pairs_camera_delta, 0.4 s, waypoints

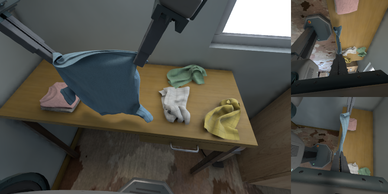R -11 -86 320, -39 51 77, 13 -80 59, 3. L -250 -107 379, 57 54 61, 12 -79 60, 3. Base. Head 7 53. Camera 1414, 0 -60 -80

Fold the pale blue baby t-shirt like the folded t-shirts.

R: position x=-2 y=+46 z=+27 rotation rx=-0.9 ry=+0.9 rz=-0.9 grip=+3 | L: position x=-5 y=+56 z=+0 rotation rx=+0.0 ry=-2.5 rz=+2.1 grip=-3 | base forward=+0 left=+0 turn_left=+0.0 | head pan=-0.1 tilt=-0.1
